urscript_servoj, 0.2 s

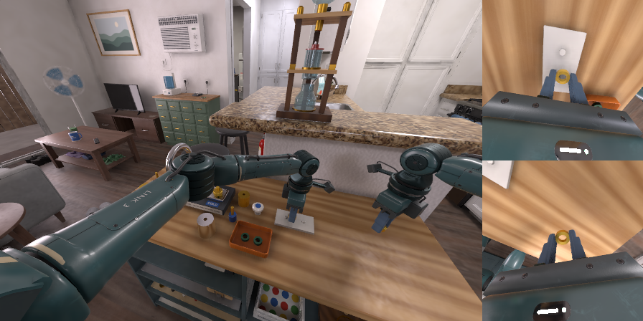R joints 91 43 -92 85 91 -88 -3, 526 -239 107, 0 1 -100, 71 -71 -1, 25. L joints 84 1 -94 54 87 -83 -41, 551 -13 38, 0 0 -100, -100 7 0, 26. Torso joints 324. Base. Camera 115 28 495, 81 27 -51, 32 -95 0
servoj([1.5874, 0.7538, -1.6059, 1.4873, 1.5908, -1.5422, -0.0505]) # right
rq_move(196) # right
servoj([1.4595, 0.0204, -1.6345, 0.9494, 1.5215, -1.4527, -0.7092]) # left
rq_move(196) # left
set_torso([0.324])
set_base([0.000, 0.000, 0.0000])

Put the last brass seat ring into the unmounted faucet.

servoj([1.5892, 0.7283, -1.6047, 1.4888, 1.5920, -1.5441, -0.0240]) # right
rq_move(255) # right
servoj([1.5514, 0.0613, -1.6199, 1.0153, 1.5840, -1.5170, -0.5535]) # left
rq_move(255) # left
set_torso([0.323])
set_base([0.000, 0.000, 0.0001])
